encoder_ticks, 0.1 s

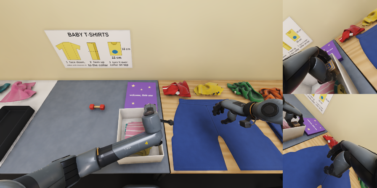R joints -17 35 28 117 -123 78 157, 427 -372 244, 0 -1 -100, 97 26 0, 30, tips 17 24 123, 26 70 125, 6 70 124, -15 70 121. L joints 22 13 -64 94 -18 -74 79, 507 -65 121, 15 -7 -99, -99 -5 -14, 35, tips 18 -21 123, 26 -73 124, 6 -72 124, -14 -43 56. Torso joints 776. Base. Head 0 49. Camera 128 0 748, 66 0 -75, 0 -100 0
1854,2450,2370,3385,650,2937,3831,30,17,24,123,26,70,125,6,70,124,-15,70,121,2297,2199,1325,3117,1844,1204,2942,35,18,-21,123,26,-73,124,6,-72,124,-14,-43,56,776,0,0,2048,2049,2602

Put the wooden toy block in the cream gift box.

1854,2450,2370,3385,650,2937,3831,30,17,24,123,26,70,124,6,71,124,-15,70,121,2293,2200,1318,3107,1827,1218,2956,20,20,-39,119,25,-64,123,6,-63,121,-13,-43,56,776,0,0,2048,2048,2602
